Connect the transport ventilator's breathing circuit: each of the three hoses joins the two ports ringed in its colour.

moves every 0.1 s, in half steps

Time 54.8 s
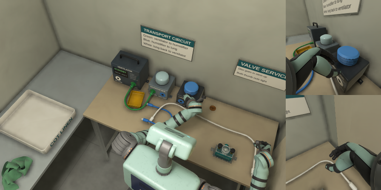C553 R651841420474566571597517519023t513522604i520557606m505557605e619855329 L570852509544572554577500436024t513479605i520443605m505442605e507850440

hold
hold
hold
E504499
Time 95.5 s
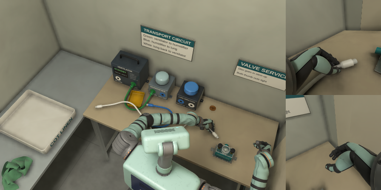C553 R651841420474566571597517519023t513522604i520557606m505557605e619855329 L603888469541584463426507433009t513474606i521454606m505451606e496839459

hold
Lm500506500
Li500503499m499503499
Lt500489497i499505498m499504498
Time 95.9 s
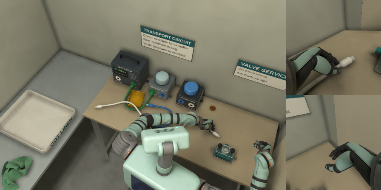C553 R651841420474566571597517519023t513522604i520557606m505557605e619855329 L603888469541584463426507434009t513475606i520453606m506454606e496839459

Lt501483495i499508497m499506496
Lt501480494i498509497m499508496
hold
hold
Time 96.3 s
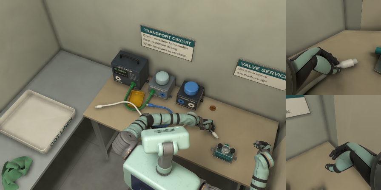C553 R651841420474566571597517519023t513522604i520557606m505557605e619855329 L603888469541584463426507434007t513473605i521455606m506453606e496839458

hold
hold
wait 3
L496478499
L496458497500498498500
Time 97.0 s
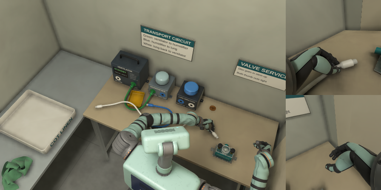C553 R651841420474566571597517519023t513522604i520557606m505557605e619855329 L603886469541584463426507433007t513473606i520455606m506453606e495838459

L496446497496492487500t501483495m499508497
L494444499491484479500t501488496i499505498m499506497
L492452497489478476500t501488497m500505498
L492462497487476478500t501487496i498506498m500506497
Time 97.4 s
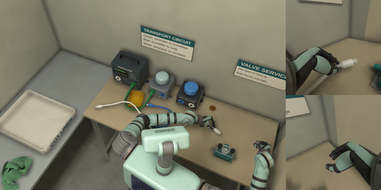C553 R651841420474566571597517519023t513522604i520557606m505557605e619855329 L603875469555576465435512425007t513473606i521455606m505453606e489843458

L490466499487474480500t501485496m500507497
L490468501487472480500t501483495i498507498
L485468504486472482500t501482494i498508497m499508496
L481468505486472484500t501481494i498509497m499509496
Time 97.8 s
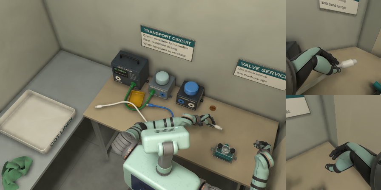C553 R651841420474566571597517519023t513522604i520557606m505557605e619855329 L601868469572563470453512412007t513473606i520455606m506454606e486853450

L477472507485470490500e496534459
L472476510482468496500e499528464
L468482512482468498500
L466488513482470500500
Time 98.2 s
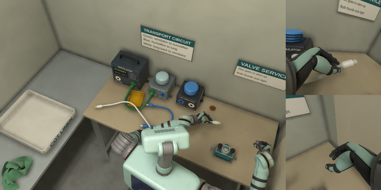C553 R651841420474566571597517519023t513522604i520557606m505557605e619855329 L596863472580557479473503404006t513474606i520455606m506454606e485860441

L466492513482470501500t501480493e501512478
L466498513482470501500e497504492
L466502513480470501500t501482494e497504495
L466504513480470501500t501486496i499506498m499506497e498504498
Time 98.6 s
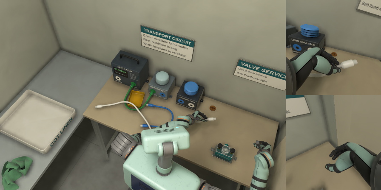C553 R651841420474566571597517519023t513522604i520557606m505557605e619855329 L588863476583555492499486401006t513474606i520455606m506454606e484862438

L468504514482470501500t500487496i499505498e498502498
L468504514482470501500e500500498
L468504514482470501500e502500500
L468504514482470501500t500487497e504500499
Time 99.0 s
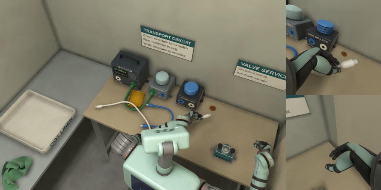C553 R651841420474566571597517519023t513522604i520557606m505557605e619855329 L582864479583555503522472407007t513474606i521455606m506454606e484862437

L468504514482470500500e510504489
L468504512480470499500e517508478
L470504512480470501500e524508473
L470504514482470501500t501486496i498506498e526506473
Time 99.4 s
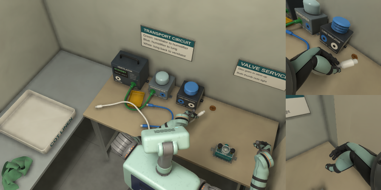C553 R651841420474566571597517519023t513522604i520557606m505557605e619855329 L575866483581556514542459419007t513474606i521455606m506453606e487864433

L470504514482468500500t500487496i498505498m499506497e528504474
L472506514482468500500e530502476
L472508514482470501500t501486496i498506498m499507497e529498480
L469512518482470501500t501485496i499507498
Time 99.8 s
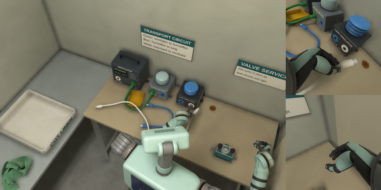C553 R651841420474566571597517519023t513522604i520557606m505557605e619855329 L569868486578559523557449436007t513473606i520455606m505454606e493865427

L466522528484474500500t501486496i499506498
L469532536486478500500t501487496m500506497
L481536536492486501500
L496534528
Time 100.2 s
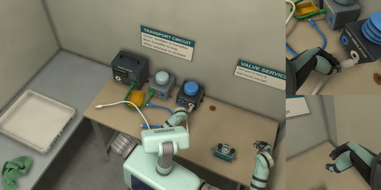C553 R651841420474566571597517519023t513522604i520557606m505557605e619855329 L563874493573562529568443454007t513474606i521455606m506454606e494864427

L502518514t501485496i498506498m499507497
L499502504t501483496i498507498
Lt501487496i499505498m499506497
Li499505498
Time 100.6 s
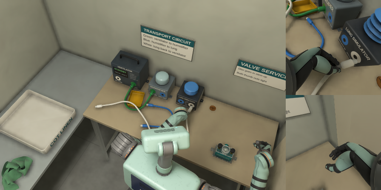C553 R651841420474566571597517519023t513522604i520557606m505557605e619855329 L563878496572563530568443455007t513474606i520456606m506454607e494864429

Lt501486496i499506498
hold
hold
Li498505498
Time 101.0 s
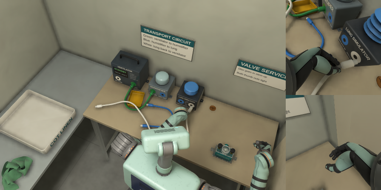C553 R651841420474566571597517519023t513522604i520557606m505557605e619855329 L563878496572563530568443455006t513474606i521456606m506454606e494864429

hold
hold
hold
hold
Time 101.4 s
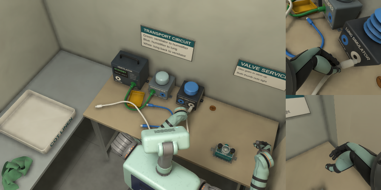C553 R651841420474566571597517519023t513522604i520557606m505557605e619855329 L563878496572562530568443454006t513474606i521455606m505454606e494864429

L498498500487498492500
L498500502476496487500
L497500504472496484500e513490510
L497500504472496484500e505490519
